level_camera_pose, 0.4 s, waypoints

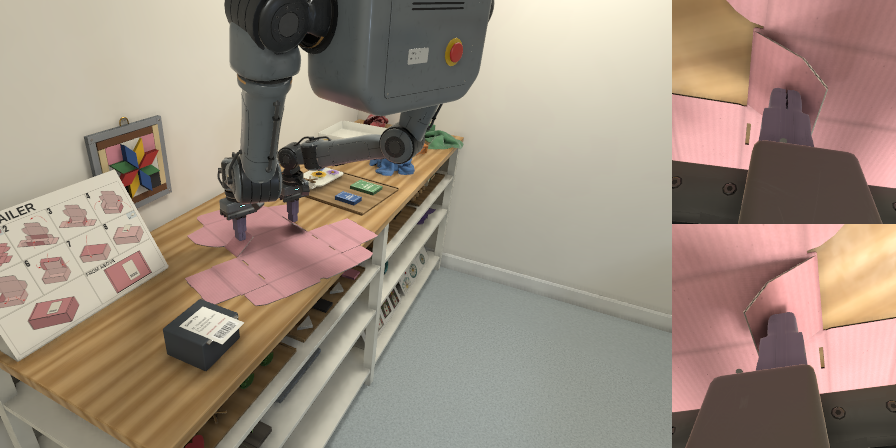R -115 694 1330, 0 100 1, 76 -1 65, 0. L -262 695 1205, 0 100 0, 77 0 64, 0. Base. Camera 1586, 2 47 88, 100 -3 0
R471673583500600501576499565000 L435674551500600500577500564000 B500500500

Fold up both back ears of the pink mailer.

R468680580500600500576500565001 L438680554500600500577500564005
